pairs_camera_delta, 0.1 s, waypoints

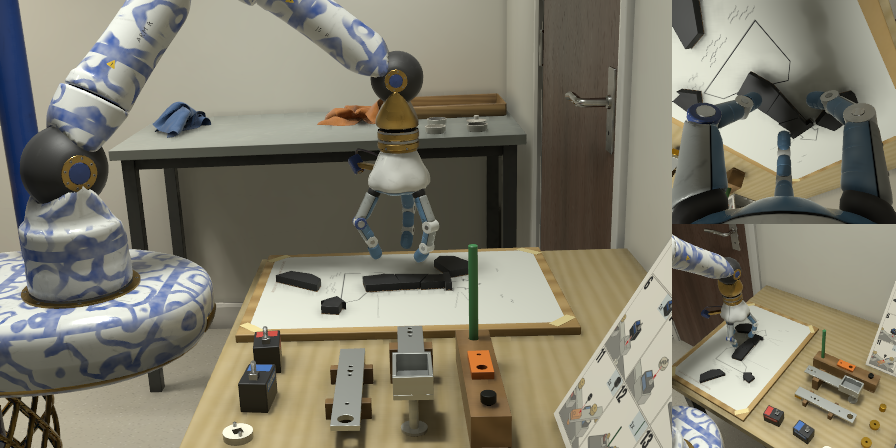R 96 34 1279, 4 96 29, 97 -10 20, 58, tips 0 -37 146, 32 18 147, -32 18 146. Base. Camera 454, -5 -96 -28

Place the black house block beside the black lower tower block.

position x=+40 y=-8 z=+22 rotation rx=-0.4 ry=-12.9 rz=-4.1 grip=-1 thumb thumb_x=+0 thumb_y=+1 thumb_z=+0 index index_x=+0 index_y=-1 index_z=+0 middle middle_x=+0 middle_y=+0 middle_z=+0 | base forward=+0 left=+0 turn_left=+0.0
